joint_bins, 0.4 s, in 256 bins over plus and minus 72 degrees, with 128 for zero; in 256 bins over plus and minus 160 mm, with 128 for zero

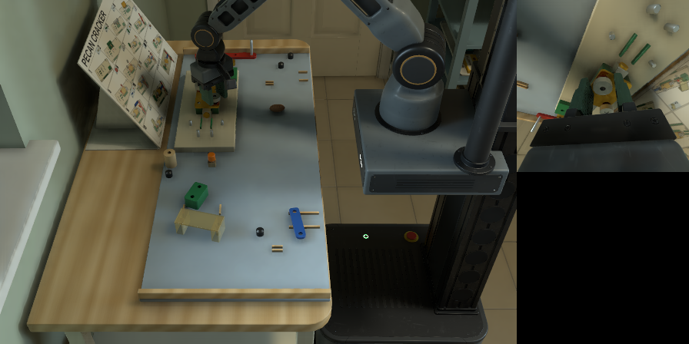R joints 12 39 96 0 46 -144, 538 -97 84, 0 0 -100, 74 67 0, 35. Torso joints 518. Base. Camera 375 1151 1025, 3 -71 -70, -100 -2 -2

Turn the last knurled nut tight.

128 128 128 128 128 119 1 128 128 128 128
